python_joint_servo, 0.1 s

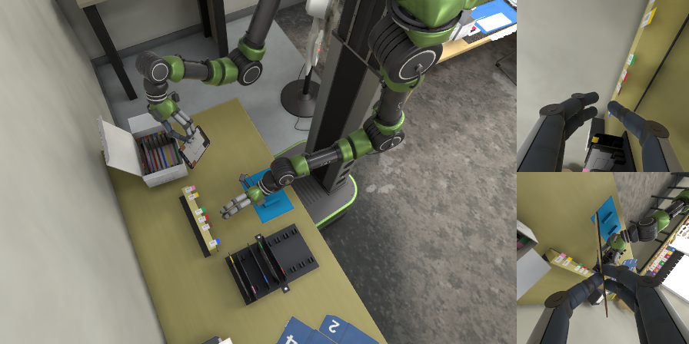R joints -2 19 107 16 -109 -121, 537 -77 1056, -21 70 -68, -67 40 62, 0, tips 0 -7 145, 12 8 146, -12 7 147. L joints -16 -18 100 -14 -33 31, 544 149 894, 100 4 -2, -1 -18 -98, 12, tips 0 15 145, 12 -14 147, -12 -14 146. Torso joints 682. Base. Camera 673 537 1963, -25 -38 -89, -84 55 0
right.servo_j([-0.036, 0.328, 1.876, 0.283, -1.897, -2.104])
right.gripper.move(0.000)
right.move_thumb(0.000, -0.007, 0.145)
right.move_index(0.012, 0.008, 0.146)
right.move_middle(-0.012, 0.007, 0.147)
left.servo_j([-0.278, -0.323, 1.744, -0.243, -0.574, 0.549])
left.gripper.move(0.012)
left.move_thumb(0.000, 0.015, 0.145)
left.move_index(0.012, -0.014, 0.147)
left.move_middle(-0.012, -0.014, 0.146)
torso.move(0.682)
base.move(0.000, 0.000, 0.000)

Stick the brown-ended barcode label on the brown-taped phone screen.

right.move_thumb(0.000, 0.008, 0.138)
right.move_index(0.012, -0.005, 0.140)
right.move_middle(-0.012, -0.007, 0.140)
left.servo_j([-0.279, -0.316, 1.731, -0.261, -0.571, 0.556])
left.gripper.move(0.013)
left.move_thumb(0.000, 0.015, 0.146)
